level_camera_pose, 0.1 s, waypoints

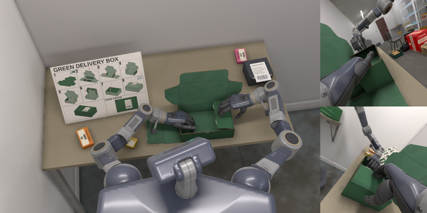R 241 1649 988, -38 92 -9, -92 -38 -2, 67, tips 15 6 124, 21 90 125, 4 88 125, -12 88 122, -28 90 109. L 50 1728 957, 48 86 -16, -88 46 -12, 0, tips 55 -103 75, 21 -67 125, 4 -67 125, -13 -68 122, -33 -67 109. Base. Camera 2539, -4 84 54, 100 5 0
R560912497462592491408462498067t500500500i500500500m500500500r500500500l500500500 L512932489548586484412546488000t500500500i500500500m500500500r500500500l500500500 B500500500

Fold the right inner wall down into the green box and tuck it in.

R560915498468594492405468497069t500499500i500499500m500502501 L513935489549586483413547487000t501500500m500499500
